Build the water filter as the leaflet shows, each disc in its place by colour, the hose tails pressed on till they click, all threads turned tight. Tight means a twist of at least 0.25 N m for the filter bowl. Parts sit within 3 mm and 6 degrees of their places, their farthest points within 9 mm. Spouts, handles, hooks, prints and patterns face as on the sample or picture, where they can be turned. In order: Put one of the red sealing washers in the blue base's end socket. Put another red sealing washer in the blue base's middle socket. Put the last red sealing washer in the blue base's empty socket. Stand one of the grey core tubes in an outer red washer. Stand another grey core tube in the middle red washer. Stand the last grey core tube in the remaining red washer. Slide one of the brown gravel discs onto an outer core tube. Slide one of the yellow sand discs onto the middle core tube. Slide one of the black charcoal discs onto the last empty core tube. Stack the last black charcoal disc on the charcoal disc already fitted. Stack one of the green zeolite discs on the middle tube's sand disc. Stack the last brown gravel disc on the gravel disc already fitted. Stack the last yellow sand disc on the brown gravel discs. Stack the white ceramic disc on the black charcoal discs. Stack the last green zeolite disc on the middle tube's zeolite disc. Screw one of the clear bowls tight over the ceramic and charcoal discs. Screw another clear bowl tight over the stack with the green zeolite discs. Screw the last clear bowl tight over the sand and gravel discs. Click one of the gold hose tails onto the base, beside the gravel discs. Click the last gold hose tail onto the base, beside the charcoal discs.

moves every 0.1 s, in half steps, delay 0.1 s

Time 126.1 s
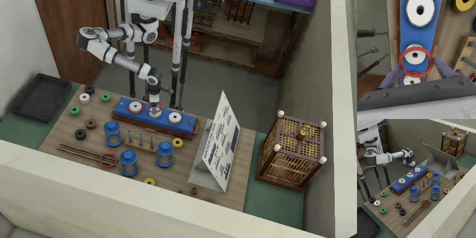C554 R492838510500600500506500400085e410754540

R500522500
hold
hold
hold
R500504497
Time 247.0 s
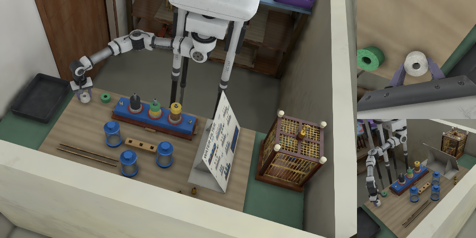C554 R390857539500600500409500459055e465787591

R582434477499484498500
R589436474500482500500
R593438472500482500500
R594436474500482497500
R594438474500484497500
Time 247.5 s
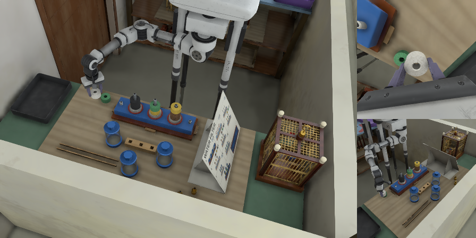C554 R413838532499600500416499445055e470778606

R591438473500484497500
R593438472499482498500
R591436473499482498500
R591438473502482499500
R593438472502484499500
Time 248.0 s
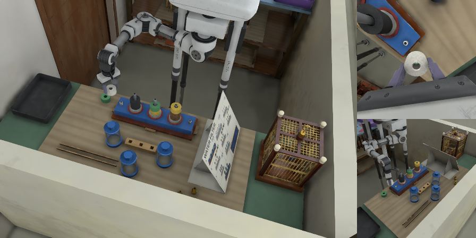C554 R436822526499600500426499433055e473770610

R594442471499482498500
R595446473499482498500
R589464474500482497500
R579484477502482499500
R552510483500488500500e494510492
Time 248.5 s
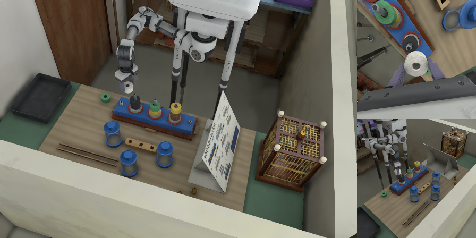C554 R458810520499600500436500423055e473764609

R523522491499494498500
R505520497
hold
hold
hold
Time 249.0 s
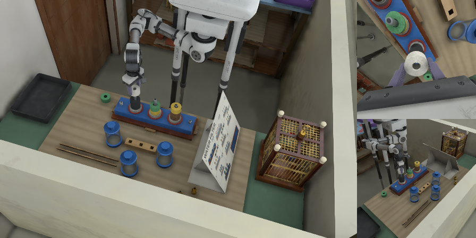C554 R465813518500600500441500420055e472766608

R498504501
R498512501
R498520501
R498528501
R500546500
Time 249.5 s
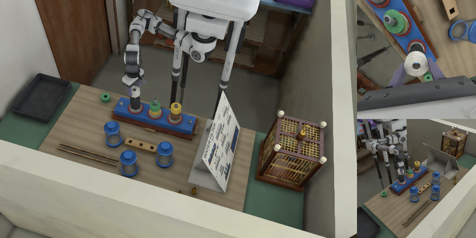C554 R464817518500600500441500420055e472768608

R500558500
R500546500
R500524500500500500517
R500510500
hold
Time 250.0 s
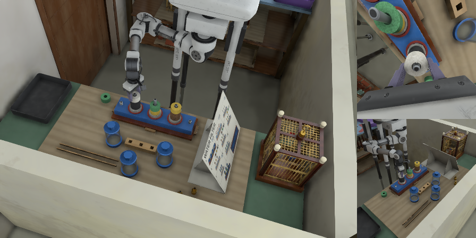C554 R465826518500600500441500420055e472773609

R500500500
hold
hold
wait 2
R498482501
R492464503500498500500
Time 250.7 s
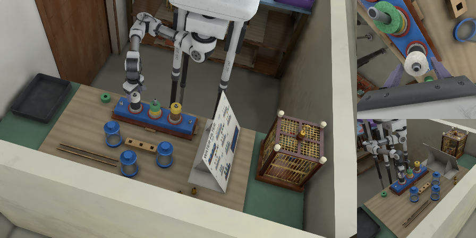C554 R465826518500600500441500420072e472773609

R468464517498494501500
R442480533500492500506
R424506541500492500500
R418530543500492500500
R418548543501492502500
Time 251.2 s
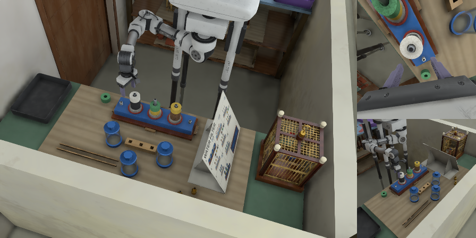C554 R452822524500600500445500416072e475773613

R420554543501492502500
R422556542498492501500
R424558541498492501500
R424558538501492502500
R427560539501494502500
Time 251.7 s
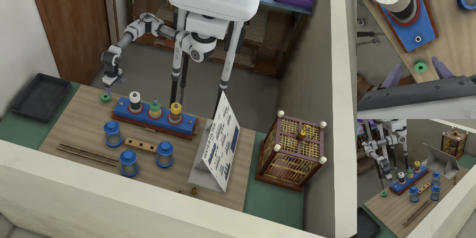C554 R433835534501600499451500413078e476779616

R435558533501494502500
R449554528
R469544514498496501500
R486534507
R496518501
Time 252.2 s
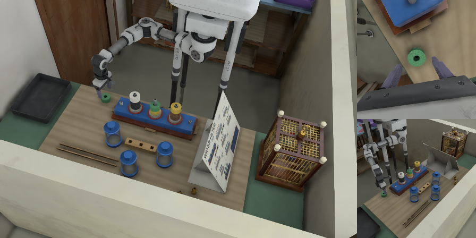C554 R418850542501600500456500410078e475786614

R498506501501500502500
R500500500
hold
R502500499
R503510500
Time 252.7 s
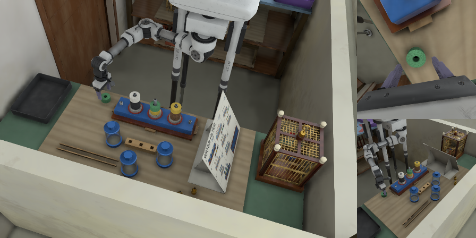C554 R418852542500600500456500410078e475786614

R504520499
R502530499
R502536499e503528498
R500534500e503526498
R500524500e500514497
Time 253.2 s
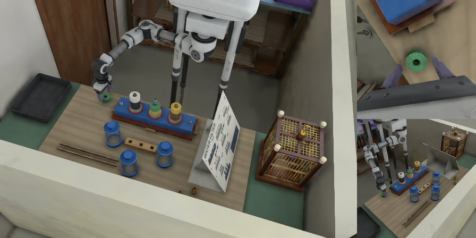C554 R419858542500600500456500410078e476791613

R500512500
R500504500
hold
R500500500500500500473
hold
hold
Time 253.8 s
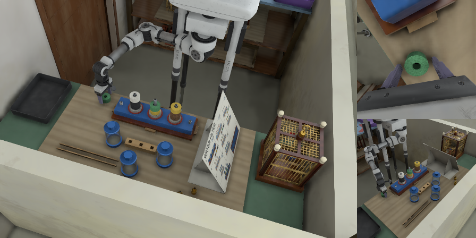C554 R419861542500600500456500410074e476791613

hold
hold
hold
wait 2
Re503510500
Re504524499
